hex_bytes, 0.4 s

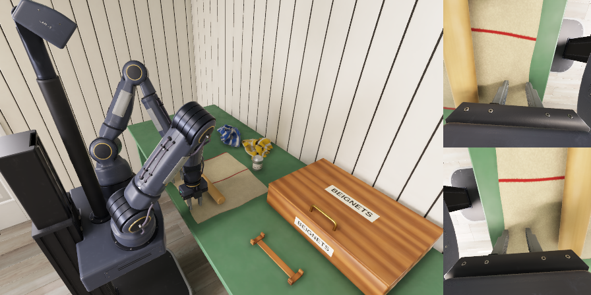R -120 776 737, 0 100 0, 85 0 52, 36. L -222 776 908, 0 100 0, -85 0 -53, 36. Base. Camera 794, 0 55 84, 100 1 0

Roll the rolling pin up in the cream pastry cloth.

8007FE844800800800ACD7FF806846800800800ABF800800800
